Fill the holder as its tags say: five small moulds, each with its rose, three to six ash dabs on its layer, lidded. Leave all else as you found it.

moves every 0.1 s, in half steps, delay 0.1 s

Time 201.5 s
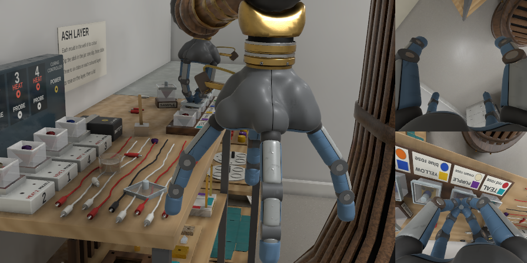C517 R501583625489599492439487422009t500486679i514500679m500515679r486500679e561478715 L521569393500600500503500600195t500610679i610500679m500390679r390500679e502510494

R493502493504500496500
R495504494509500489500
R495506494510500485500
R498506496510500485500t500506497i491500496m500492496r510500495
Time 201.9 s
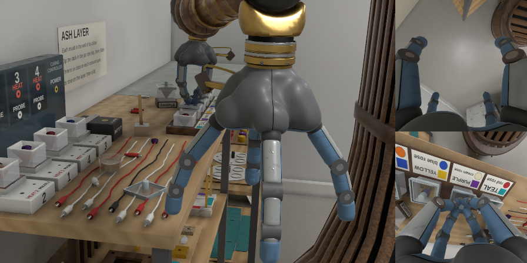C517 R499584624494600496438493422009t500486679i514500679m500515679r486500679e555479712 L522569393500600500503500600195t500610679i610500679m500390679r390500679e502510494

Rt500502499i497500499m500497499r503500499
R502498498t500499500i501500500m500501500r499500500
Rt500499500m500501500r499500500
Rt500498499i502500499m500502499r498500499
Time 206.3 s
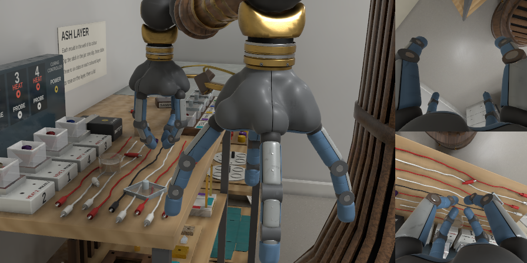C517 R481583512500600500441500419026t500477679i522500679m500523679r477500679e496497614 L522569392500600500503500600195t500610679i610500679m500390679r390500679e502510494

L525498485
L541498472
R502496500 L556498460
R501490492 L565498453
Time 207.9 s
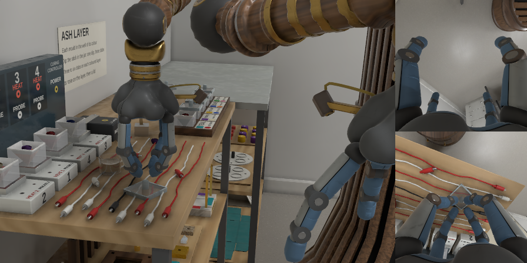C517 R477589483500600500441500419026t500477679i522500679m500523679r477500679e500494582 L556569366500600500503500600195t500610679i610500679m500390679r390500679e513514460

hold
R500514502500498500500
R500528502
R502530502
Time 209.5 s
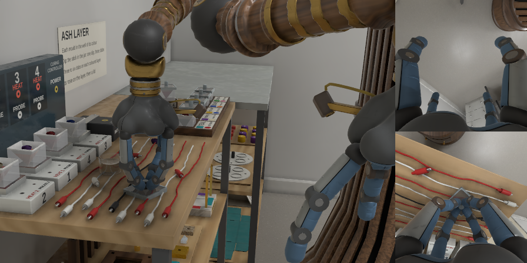C517 R477597482500600500442500419009t500486679i515500679m500515679r486500679e503497580 L556569366500600500503500600195t500610679i610500679m500390679r390500679e513514460

R503482512
R505468524e484488522
R507462552500496500500e475490553
R512464579500494500500e477500583
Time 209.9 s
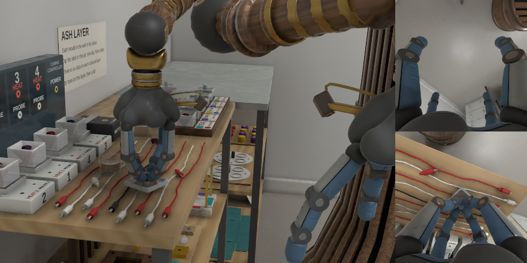C517 R477592486500600500442500419009t500486679i514500679m500515678r486500679e501496584 L556569366500600500503500600195t500610679i610500679m500390679r390500679e513514460

R516468597500492500500e480504599
R517470605502490498500e487502602
R517474607502488498500e493502601
R517478607502486498500e496498599
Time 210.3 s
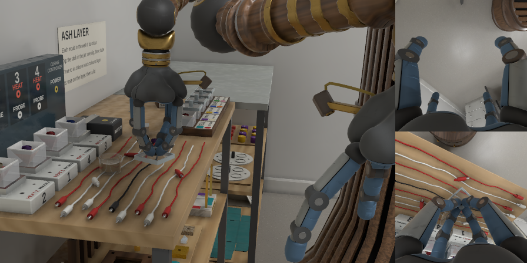C517 R480585507499600499448499415009t500486679i514500679m500515678r486500679e496496607 L556569366500600500503500600195t500610679i610500679m500390679r390500679e513514459

R517482607502486498500e500494599
R517482607502486498500e504492598
R518482609502486498500e510488597
R516484609502486500500e514484597
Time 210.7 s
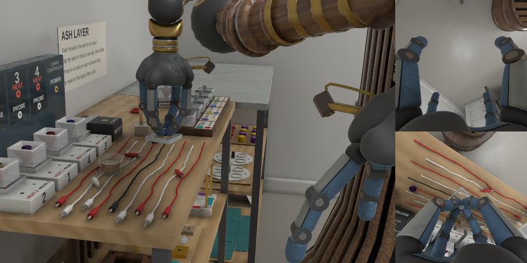C517 R484581531499600499457499410009t500486679i514500679m500515678r486500679e497495631 L556569366500600500503500600195t500610679i610500679m500390679r390500679e513514459

R516486609502486500500e518482595
R518488609504486498500e522480594
R518486609504484498500e526474594
R518488609502484498500e530470593
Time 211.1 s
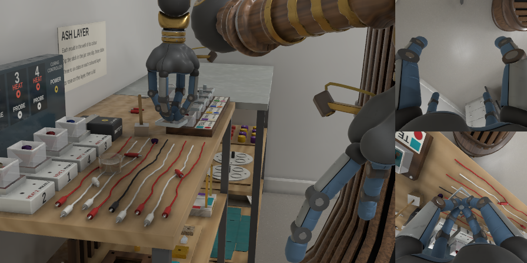C517 R487578554499600500467499406009t500486679i514500679m500515678r486500679e502492654 L556569366500600500503500600195t500610679i610500679m500390679r390500679e513514459

R516490609502486498500e534466593
R516490609502488498500e540464590
R516490609502490500500e545464588
R515492607502490500500e549462585
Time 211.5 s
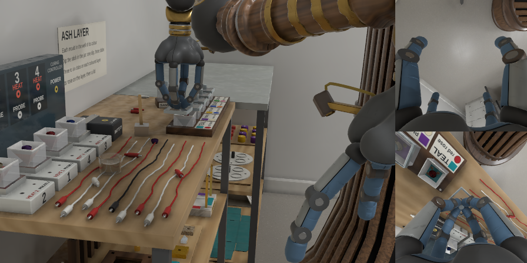C517 R491575578500600500477500403009t500486679i514500679m500515678r486500679e510484676 L556569366500600500503500600195t500610679i610500679m500390679r390500679e513514459

R516494595500490498500e548464573
R515498581500494498500e542468558
R511502561502496500500e530478539
R506504538
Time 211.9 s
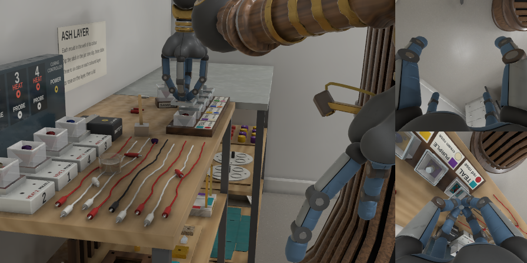C517 R494575598500600500483500401009t500486679i514500679m500515678r486500679e522477693 L556569366500600500503500600195t500610679i610500679m500390679r390500679e513514459

R502502518
hold
hold
hold
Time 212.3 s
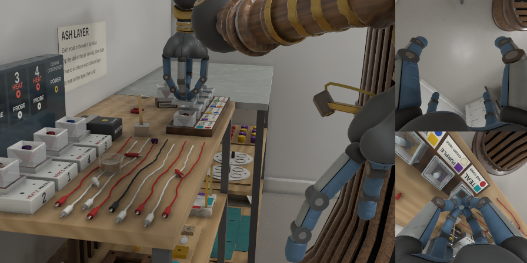C517 R494575601500600500484500401009t500486679i514500679m500515678r486500679e525475696 L556569366500600500503500600195t500610679i610500679m500390679r390500679e513514459

R513516507493500509500
R521530512486500518500
R519528510488500517500
R511518505493500511500
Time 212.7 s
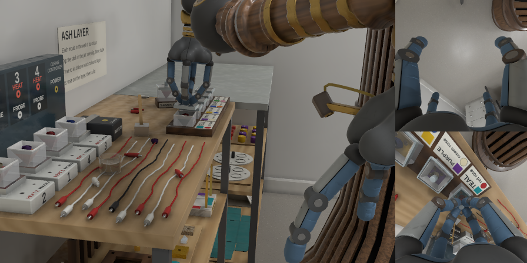C517 R496580602492600494484493402009t500486679i514500679m500515678r486500679e532478700 L555569366500600500503500600195t500610679i610500679m500390679r390500679e513514459

R504514502
R500512498
R496506496
R491502495
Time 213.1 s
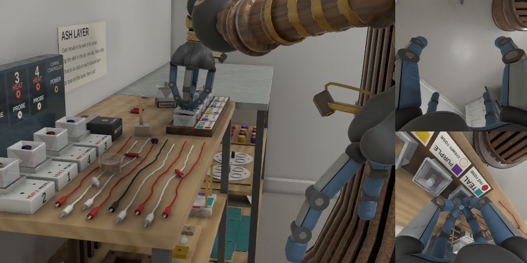C517 R496583602489599492484490402009t500486679i514500679m500515678r486500679e536481702 L556569366500600500503500600195t500610679i610500679m500390679r390500679e513514459

R494504497505500493500
R496506496509500487500
R496506496509500487500
R498506498509500487500t500506496i491500495m500491495r509500495
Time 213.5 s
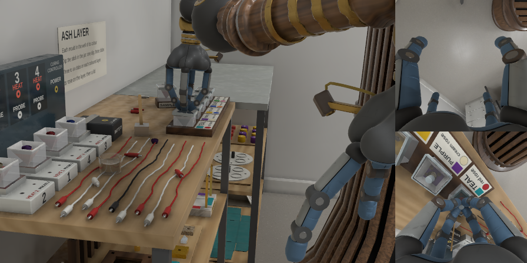C517 R495584601495600496484496401009t500486679i514500679m500515678r486500679e531481698 L556569366500600500503500600195t500610679i610500679m500390679r390500679e513514459

R500502500507500491500t500502499i497500499m500497499r503500499
R502498500t500499500i501500500m500501500r499500500
Rt500499500i501500500m500501500r499500500
Rt500498500i502500500m500502500r498500500
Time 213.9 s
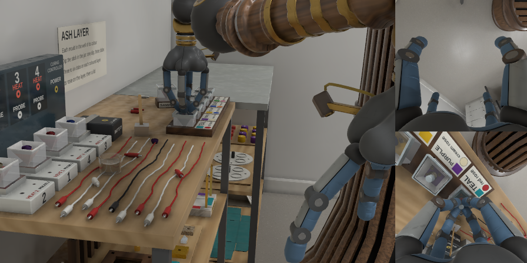C517 R494584601500600501484501401012t500485679i516500679m500516679r485500679e526480694 L556569366500600500503500600195t500610679i610500679m500390679r390500679e513514459

Rt500498499i502500499m500502499r498500499
Rt500495500i505500500m500505500r495500500
Ri504500500m500504500
R502494502
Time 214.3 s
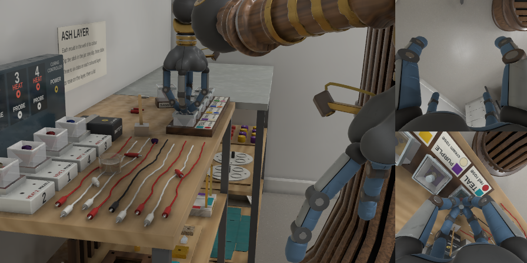C517 R495584601500600500484500401018t500481679i519500679m500519678r482500679e526480694 L556569366500600500503500600195t500610679i610500679m500390679r390500679e513514459

R502478502t500497500i503500500m500503500r497500500
R504456502t500497500i503500500r497500500
R506430501t500492500i508500500m500508500r492500500
R510410499t500492500i508500500m500508500r492500500e492450515
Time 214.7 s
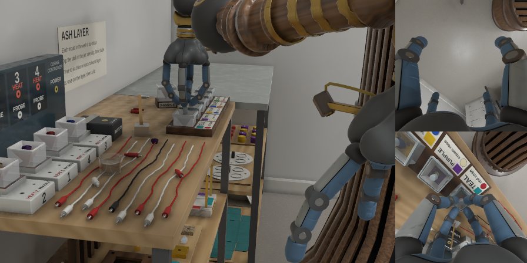C517 R495577601500600500484500401026t500477679i522500679m500523679r478500679e525478695 L556569366500600500503500600195t500610679i610500679m500390679r390500679e513514459

R516400498e489444513
R522402498e493452513
R526420495e495464511
R524440495e492468505
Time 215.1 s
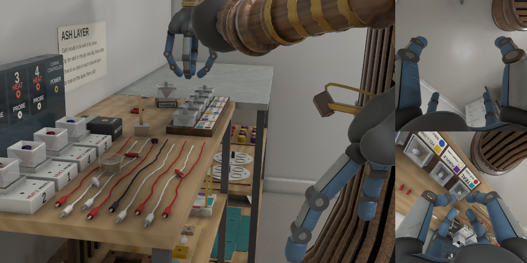C517 R498556600500600500484500401040t500470679i530500679m500530679r471500679e524467699 L556569366500600500503500600195t500610679i610500679m500390679r390500679e513514459

R520464498e496484502
R516482498e498494500
hold
R504498502
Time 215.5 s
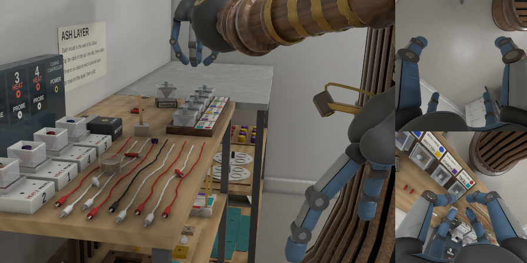C517 R502549600500600500484500401040t500470679i530500679m500530679r471500679e524463700 L556569366500600500503500600195t500610679i610500679m500390679r390500679e513514459

hold
hold
hold
hold
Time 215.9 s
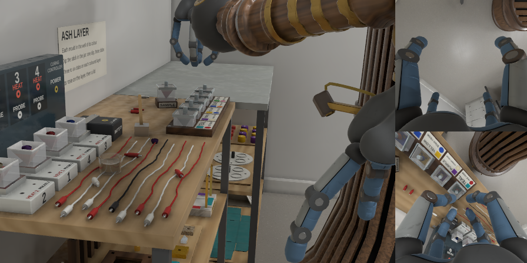C517 R502549600500600500484500401040t500470679i530500679m500530679r471500679e524462700 L556569366500600500503500600195t500610679i610500679m500390679r390500679e513514459

hold
hold
hold
hold
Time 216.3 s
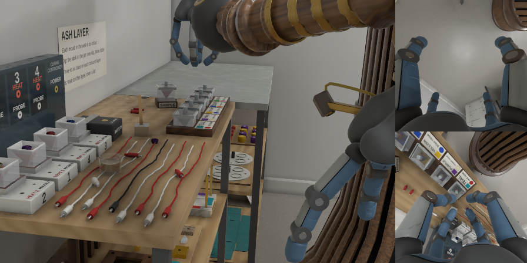C517 R502549600500600500484500401040t500470679i530500679m500530679r471500679e524462700 L556569366500600500503500600195t500610679i610500679m500390679r390500679e513514459

hold
hold
hold
hold
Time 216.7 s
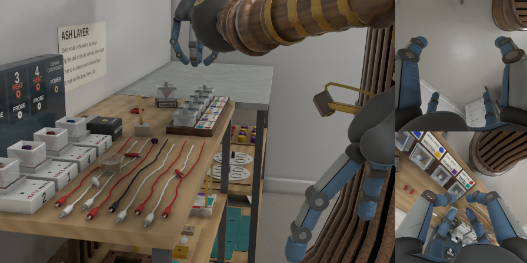C517 R502549600500600500484500401040t500470679i530500679m500530679r471500679e524462700 L556569366500600500503500600195t500610679i610500679m500390679r390500679e513514459

hold
hold
